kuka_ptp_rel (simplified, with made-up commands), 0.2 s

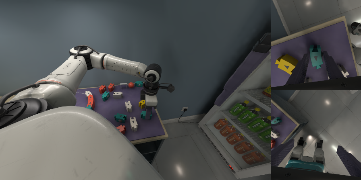R joints 135 18 -98 90 -47 97 -108, 371 -42 336, 0 0 -100, 0 -100 0, 128. L joints 94 57 -99 118 -91 84 16, 396 238 50, 0 0 -100, -71 -71 0, 44. Torso joints 388. Base. Head 46 40. Camera 129 61 486, 53 55 -64, 72 -70 0

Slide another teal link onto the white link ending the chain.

R: PTP_REL {A1 -0.02, A2 -0.06, A3 -0.01, A4 -0.07, A5 -0.01, A6 0.01, A7 -0.02}
L: PTP_REL {A1 -0.15, A2 0.09, A3 -0.01, A4 -0.21, A5 0.08, A6 -0.13, A7 -0.27}
L: GRIP(21.0)
